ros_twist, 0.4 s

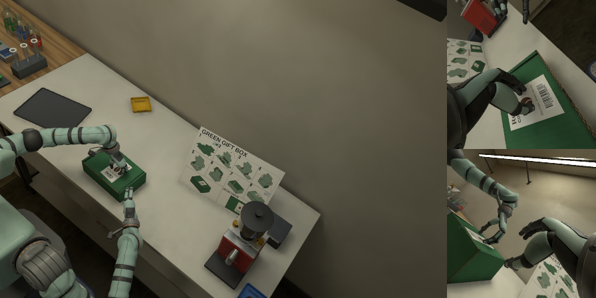R 442 -165 1001, 62 58 -53, 39 36 85, 57, tips 13 4 104, 17 74 106, 3 74 105. L 523 -9 955, -4 23 -97, -20 95 23, 29, tips 13 -17 105, 17 -59 105, 4 -60 105. Base. Camera -90 -716 2316, 59 24 -77, 58 -79 19

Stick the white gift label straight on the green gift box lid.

right_twist: {linear: {x: 0.002, y: 0.001, z: -0.001}, angular: {x: 0.00, y: 0.00, z: 0.00}}
right_gripper: {position: 0.058}
right_thumb: {thumb_x: 0.000, thumb_y: 0.000, thumb_z: 0.000}
right_index: {index_x: 0.000, index_y: 0.000, index_z: 0.000}
right_middle: {middle_x: 0.000, middle_y: 0.000, middle_z: 0.000}
left_twist: {linear: {x: -0.018, y: 0.002, z: 0.030}, angular: {x: 0.00, y: 0.00, z: 0.00}}
left_gripper: {position: 0.032}
left_thumb: {thumb_x: 0.000, thumb_y: 0.000, thumb_z: 0.000}
left_index: {index_x: -0.001, index_y: -0.005, index_z: 0.001}
left_middle: {middle_x: 0.000, middle_y: -0.003, middle_z: 0.001}
cmd_vel: {linear: {x: 0.000, y: 0.000}, angular: {z: 0.000}}
